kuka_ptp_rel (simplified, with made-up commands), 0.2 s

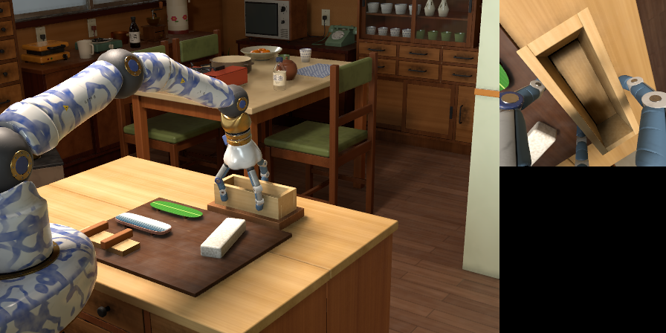R joints -8 71 -27 50 32 52 47, 742 -31 60, 22 -1 -98, 43 -90 11, 108, tips 0 -63 147, 56 32 146, -51 27 147. Torso joints 549. Base. Camera -630 -933 696, 79 52 -33, 54 -84 -3

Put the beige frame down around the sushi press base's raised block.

PTP_REL {A1 -0.04, A2 -0.82, A3 -0.16, A4 0.06, A5 -0.23, A6 0.76, A7 0.10}
GRIP(122.9)
SET_thumb({thumb_x 0.0, thumb_y -1.5, thumb_z -0.2})
SET_index({index_x 1.4, index_y 1.2, index_z 0.0})
SET_middle({middle_x -3.0, middle_y 3.3, middle_z -0.4})
